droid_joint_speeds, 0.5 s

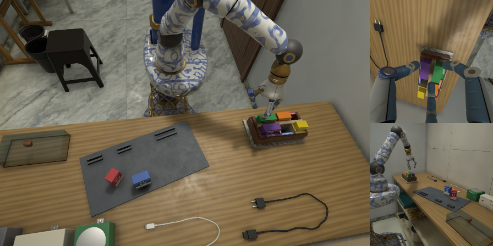R joints -12 30 43 93 -32 60 -95, 456 335 977, 20 3 -98, -92 34 -17, 54, tips 0 -36 147, 30 18 146, -30 18 146. Torso joints 483. Base. Camera 837 -75 1610, -49 12 -87, 13 99 6

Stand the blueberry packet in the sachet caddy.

[0.08, -0.12, -0.04, 0.13, 0.02, -0.13, 0.14, 0.54, 0.000, -0.009, 0.000, 0.011, 0.006, 0.000, -0.010, 0.006, 0.000, 0.000, 0.000, 0.000, 0.000]
